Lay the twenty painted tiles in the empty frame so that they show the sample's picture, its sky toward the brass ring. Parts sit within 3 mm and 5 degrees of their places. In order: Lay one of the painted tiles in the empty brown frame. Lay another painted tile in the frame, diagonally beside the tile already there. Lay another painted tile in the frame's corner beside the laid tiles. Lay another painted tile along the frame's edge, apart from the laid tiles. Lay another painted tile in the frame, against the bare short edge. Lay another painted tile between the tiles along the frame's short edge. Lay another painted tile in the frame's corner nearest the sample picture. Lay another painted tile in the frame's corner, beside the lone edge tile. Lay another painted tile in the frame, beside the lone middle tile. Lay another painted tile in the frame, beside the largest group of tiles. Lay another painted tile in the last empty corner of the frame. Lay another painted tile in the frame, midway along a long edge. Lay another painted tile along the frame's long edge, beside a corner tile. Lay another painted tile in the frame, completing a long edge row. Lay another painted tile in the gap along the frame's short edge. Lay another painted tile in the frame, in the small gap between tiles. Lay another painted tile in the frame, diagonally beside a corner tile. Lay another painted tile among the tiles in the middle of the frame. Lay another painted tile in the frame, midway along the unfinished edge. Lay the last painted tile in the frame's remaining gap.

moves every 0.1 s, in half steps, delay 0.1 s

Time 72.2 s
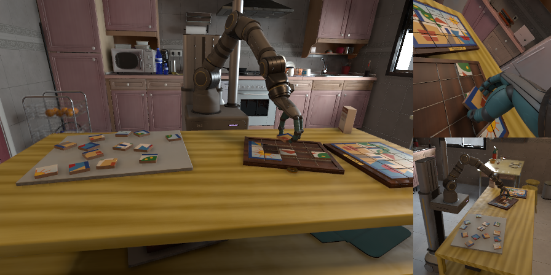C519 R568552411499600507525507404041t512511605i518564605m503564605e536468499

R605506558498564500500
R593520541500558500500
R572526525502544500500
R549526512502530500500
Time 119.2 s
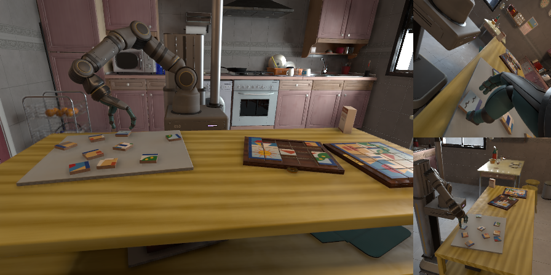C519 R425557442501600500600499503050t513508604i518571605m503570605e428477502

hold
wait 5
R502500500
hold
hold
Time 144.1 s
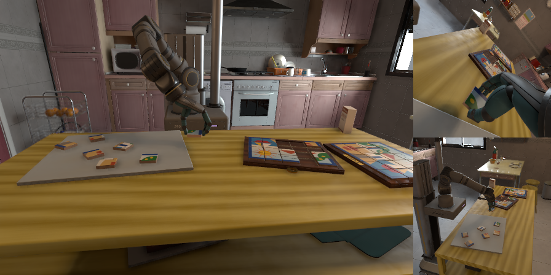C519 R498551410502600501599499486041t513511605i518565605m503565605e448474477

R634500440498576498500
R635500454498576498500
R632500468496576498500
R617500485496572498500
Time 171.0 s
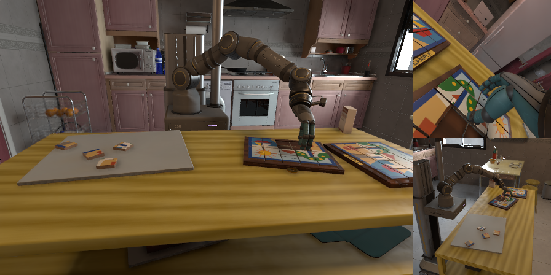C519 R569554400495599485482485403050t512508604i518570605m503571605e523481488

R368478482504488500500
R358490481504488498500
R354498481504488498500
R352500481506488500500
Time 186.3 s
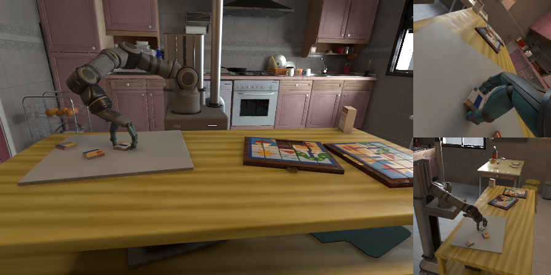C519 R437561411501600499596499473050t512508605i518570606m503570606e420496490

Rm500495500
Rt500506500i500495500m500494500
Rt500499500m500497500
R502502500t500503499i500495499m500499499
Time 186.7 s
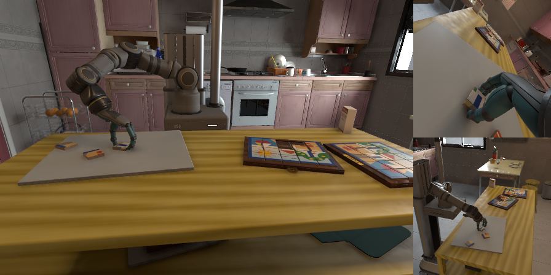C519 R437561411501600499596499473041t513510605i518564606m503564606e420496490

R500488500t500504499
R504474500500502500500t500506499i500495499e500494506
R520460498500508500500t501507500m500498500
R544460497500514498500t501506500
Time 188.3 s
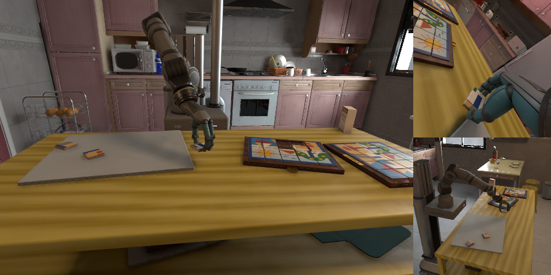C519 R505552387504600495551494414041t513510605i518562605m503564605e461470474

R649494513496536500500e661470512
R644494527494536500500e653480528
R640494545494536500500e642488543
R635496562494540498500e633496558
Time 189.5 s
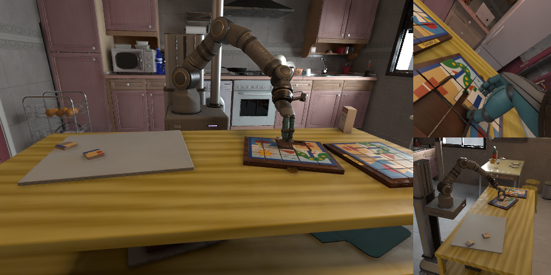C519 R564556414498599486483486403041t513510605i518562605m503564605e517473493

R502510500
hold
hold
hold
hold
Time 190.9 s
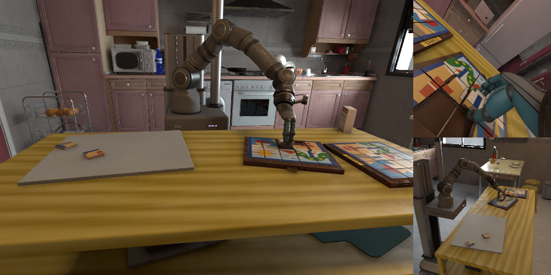C519 R564557414497599486482486403041t513510605i518562605m503564605e518474493

R498514496
R498514498
hold
hold
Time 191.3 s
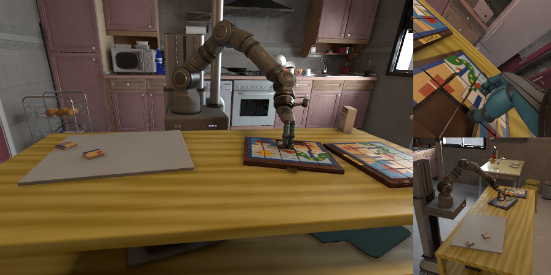C519 R564560414497599486481486403041t513510605i518562605m503564605e519475492

hold
R498500500t500504500i500497500
R498502500t500501500i500499500m500499500
R498502500498500500500t500499500i500501500m500501500
Rt500499500i500501500m500502500
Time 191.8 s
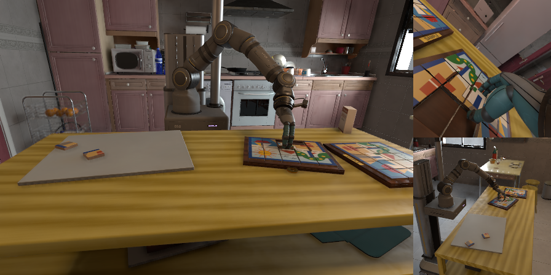C519 R564560414497599486481486403042t513509605i518563606m503564605e520475492

R498498498t500498500i500502500m500503500
R498494498t500497500i500503500m500503500
R498480498t500497500i500506500m500506500
R496468500t500499500i500506500
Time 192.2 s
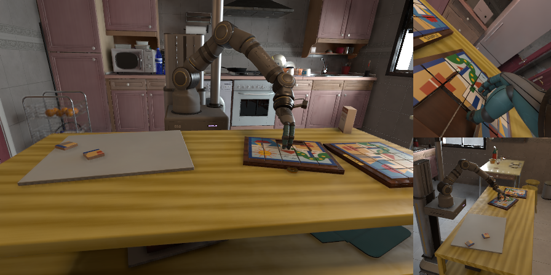C519 R564560414497599485481485403047t513507605i518566606m503567605e519475493

R478464500502506498500t500501500
R456468499502514498500
R422470498502524500500
R396472498502532500500t500501500
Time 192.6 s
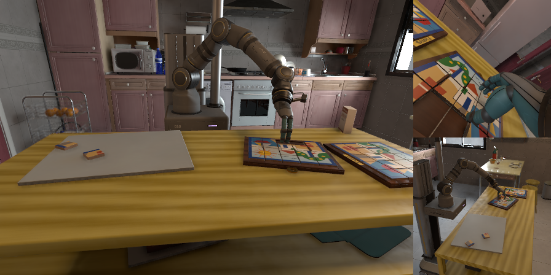C519 R557553414497599486474486405051t513507605i518571606m503571605e515470494

R373480496504538500500
R361490497504542500500
R357498495504544500500
R357500495502544500500
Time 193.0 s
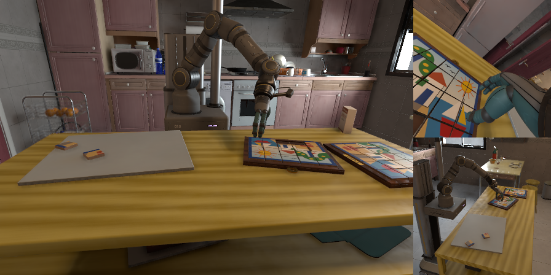C519 R536551413495599489454488412051t513507605i518571606m503571605e507465495

R357500491502544498500
R357500489504544498500
R356498485504544498500
R356498483504544500500
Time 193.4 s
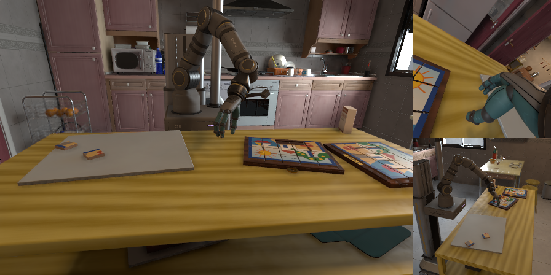C519 R510551412494600492431490428051t513507605i518571606m503571605e501462494

R358498485502544500500
R357500489502542498500
R357500495502542498500
R358500501502540498500
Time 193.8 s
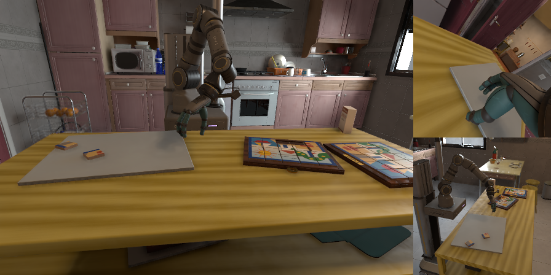C519 R484551409493600496414492449051t513507605i518571606m503571605e496462490

R358500507502540498500
R358500511500540498500
R358500511500542498500
R358500509500542498500
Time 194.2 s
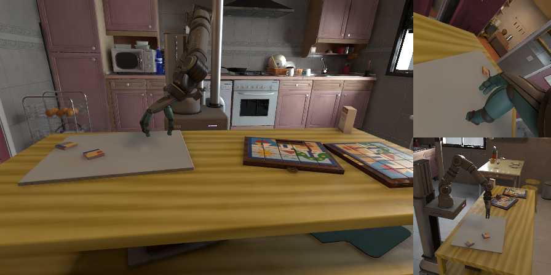C519 R455551410494600498403494476051t513507605i518571606m503571605e492463485

R356498507502542498500
R358498505502542498500
R358500501500542498500
R357500499500544498500
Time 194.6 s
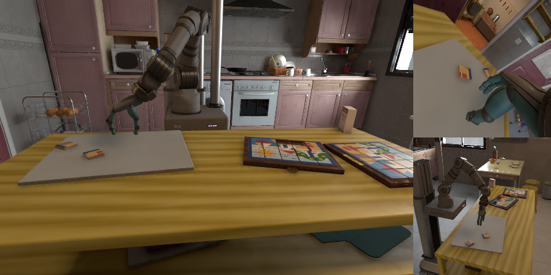C519 R432551411496600501400496500051t513507605i518571606m503571605e485468476

R357500499498542498500
R359502499498542498500
R372512500498538498500
R390522498500532498500
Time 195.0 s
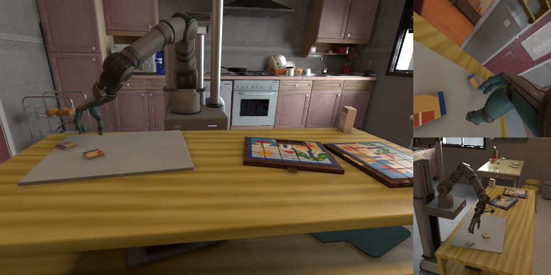C519 R406551411498600501404498527051t513507605i518571606m503571605e473477465

R418524498500524498500
R444520498498516500500
R470516500498508500500
R490514501
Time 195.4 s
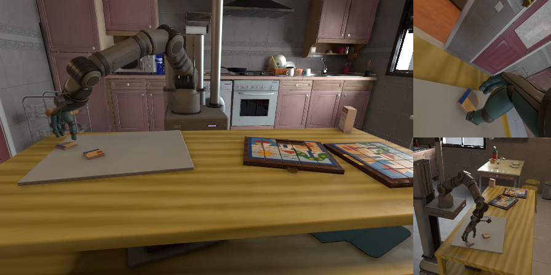C519 R392555411499600501409499541051t513507605i518571606m503571605e465486460

R498510500
hold
hold
hold
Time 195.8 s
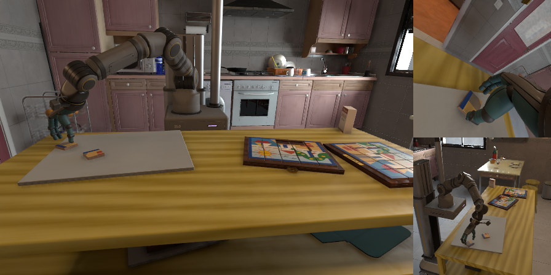C519 R391557411499600501409499541051t513507605i518571606m503571605e464487459

hold
hold
R502498500
hold
R502500500
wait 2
R502512500
R504524500
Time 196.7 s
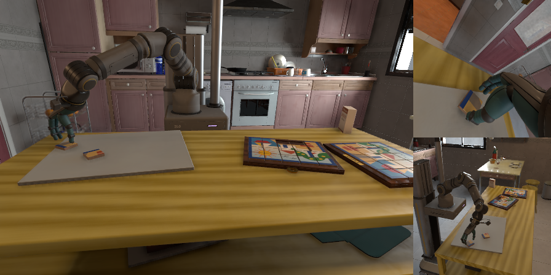C519 R392557411499600501409499541051t513507605i518571606m503571605e465486459

R504528500
R502520500
R500510500
hold
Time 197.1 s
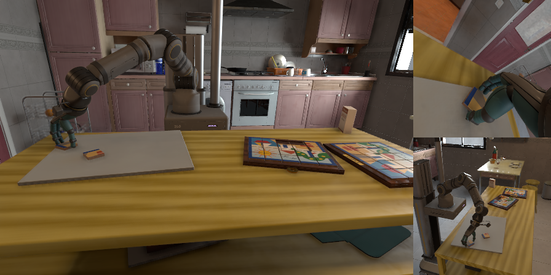C519 R392561411499600501409499541051t513507605i518571606m503571605e465488459

hold
Rt500503500i500498500m500497500
R500502500t500508500i500493500m500492500
Rt500502500i499500500m500499500
Rt500506500i500498500m500499500
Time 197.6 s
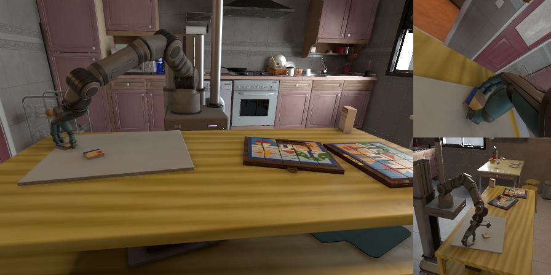C519 R392562410499600500409499541044t512510605i518567606m503566605e465488459

Rt500506499i500498499m500499499
R498500500
R498486500
R502470500t501505500i500498500m500498500
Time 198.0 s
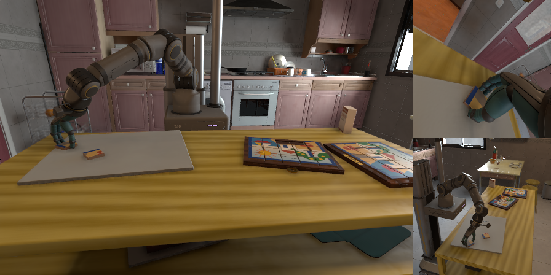C519 R392560411499600500409499541041t512513604i518566605m503567605e465488459

R520460500500490500500i500497500
R542460503500476500500
R575460504500458498500t500504500
R599462506500444498500
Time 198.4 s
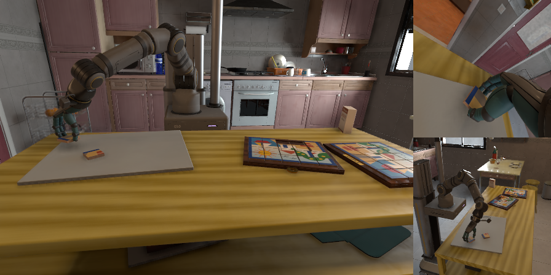C519 R399554411499600500404499529041t513513604i518566605m503566605e470479463

R619474505500434496500
R627488502500428496500
R630498492502426496500
R629500482502424496500
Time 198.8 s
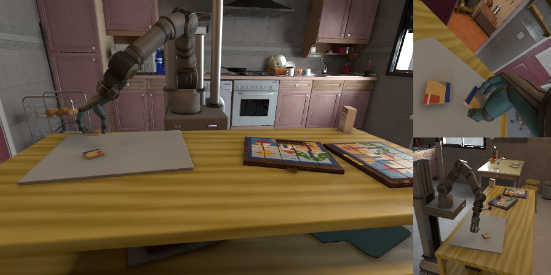C519 R424551411501600500402501479041t513512605i518566605m503566605e480466477

R628500470502426496500
R627500462502426496500
R629500456504426496500
R633500454504426496500
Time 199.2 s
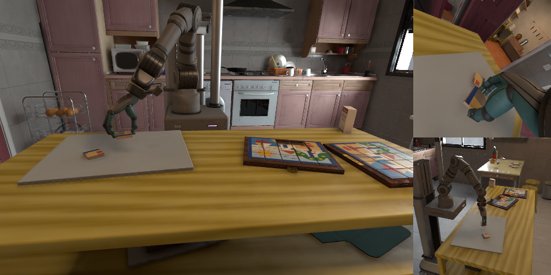C519 R445551405502600503419503441041t513512605i518566605m503566605e482461485

R637500457504426496500
R640500465502426496500
R643500475502428496500
R643498487504430496500
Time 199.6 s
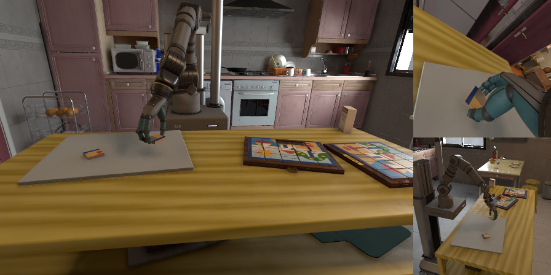C519 R471551399502600506454506411041t513512605i518566605m503566605e483460487

R644500499504430498500
R645500509504430498500
R644500521504428498500
R641498531504428498500
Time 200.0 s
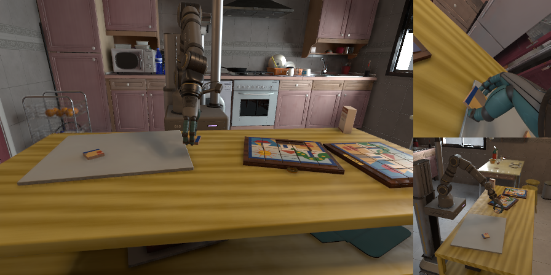C519 R498551401499600509498508400041t513512605i518566605m503566605e483460488

R638498542504426498500
R634500550504426498500
R629500558504426500500
R625500563504426500500
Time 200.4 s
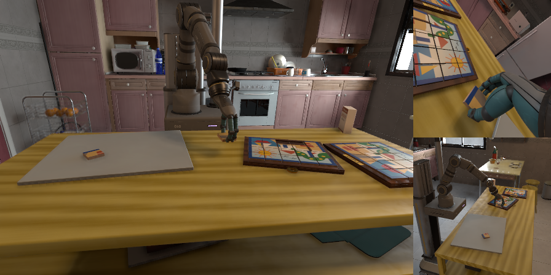C519 R525551411494599509548511413041t513512605i518566605m503566605e482460487

R621498563504426500500
R617500559504426502500
R618500549504426502500e502528450
R619504539504426502500
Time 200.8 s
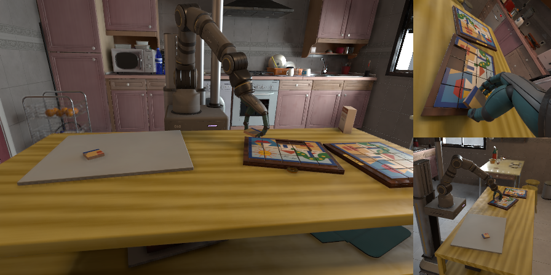C519 R547551422488599507582514445041t513512605i518566605m503566605e483462483

R612512525504432502500t499505499
R600522518502440502500
R577526512502454500500
R555522506502468500500
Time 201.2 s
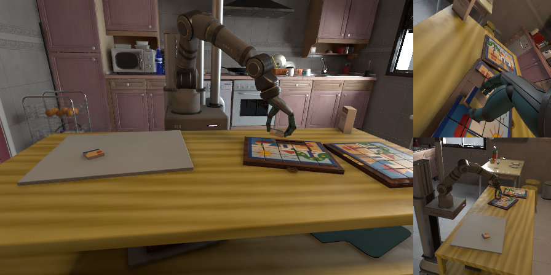C519 R563554425485599504596515475041t512513604i518566605m503566605e488472471

R528518502
R510514501500494500500
R500510500
hold
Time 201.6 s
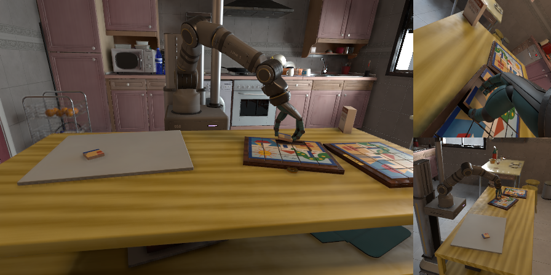C519 R567557425485599503597516482041t512513604i518566605m503566605e490476468

R498500500500500498500
hold
hold
R496500500498500498500
